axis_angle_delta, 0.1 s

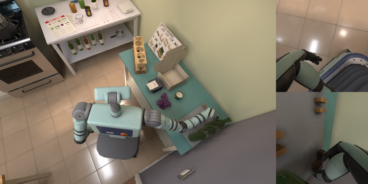R 169 -868 842, -58 -42 -70, 70 -69 -17, 9, tips 13 24 104, 13 55 105, 5 37 58. L 32 267 469, 15 -77 -62, -1 -63 78, 81, tips 13 10 103, 18 -89 104, 3 -90 105. Base. Camera -192 -127 2036, 43 1 -90, 11 -99 4

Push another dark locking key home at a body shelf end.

right position: 0.0 0.0 2.2; rotation: -0.91 0.42 -0.02 0.1; gripper: 0.0; thumb: 0.1 0.6 -0.1; index: 0.1 -0.7 -0.2; middle: 0.0 0.0 -0.2
left position: 0.0 0.0 0.0; thumb: 0.0 0.0 0.0; index: 0.0 0.0 0.0; middle: 0.0 0.0 0.0
base: 0.0 0.0 0.0
